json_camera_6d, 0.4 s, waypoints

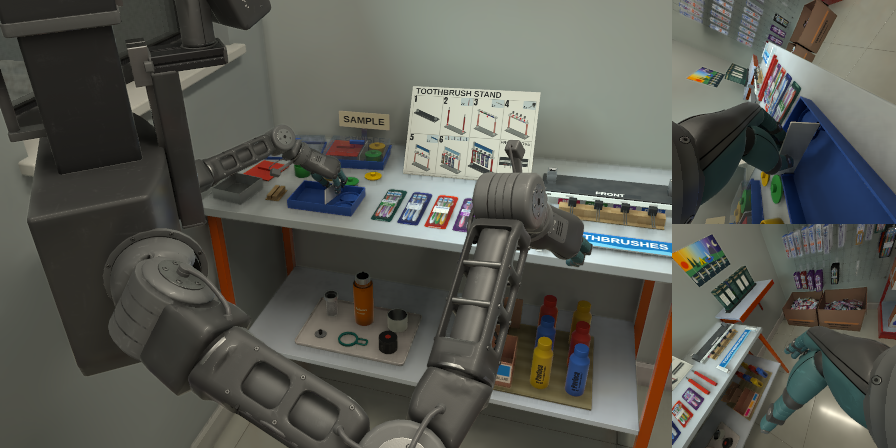R 313 17 983, -4 18 98, 97 25 0, 96, tips 15 -12 123, 21 106 124, 4 106 125, -13 107 122. L -6 -105 1809, 29 50 82, -92 -9 38, 6, tips 14 -36 125, 25 -58 127, 6 -57 125, -10 -42 57. Base. Camera 871, -6 -86 -51
{"right": {"position": [0.313, 0.017, 0.983], "rotation": [0.250, -0.951, 0.180, 0.967, 0.253, -0.003], "gripper": 0.096, "thumb": [0.015, -0.012, 0.123], "index": [0.021, 0.106, 0.124], "middle": [0.004, 0.106, 0.125], "ring": [-0.013, 0.107, 0.122]}, "left": {"position": [-0.006, -0.105, 1.809], "rotation": [-0.261, 0.862, -0.434, -0.922, -0.089, 0.376], "gripper": 0.006, "thumb": [0.014, -0.036, 0.125], "index": [0.025, -0.058, 0.127], "middle": [0.006, -0.057, 0.125], "ring": [-0.010, -0.042, 0.057]}, "base": [0.000, 0.000, 0.000]}

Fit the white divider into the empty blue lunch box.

{"right": {"position": [0.313, 0.017, 0.983], "rotation": [0.249, -0.951, 0.180, 0.967, 0.253, -0.004], "gripper": 0.096, "thumb": [0.015, -0.012, 0.123], "index": [0.021, 0.106, 0.124], "middle": [0.004, 0.106, 0.125], "ring": [-0.013, 0.107, 0.122]}, "left": {"position": [-0.020, -0.093, 1.770], "rotation": [-0.317, 0.767, -0.558, -0.915, -0.092, 0.393], "gripper": 0.014, "thumb": [0.015, -0.032, 0.124], "index": [0.024, -0.062, 0.125], "middle": [0.006, -0.061, 0.125], "ring": [-0.010, -0.040, 0.065]}, "base": [0.000, 0.000, 0.000]}
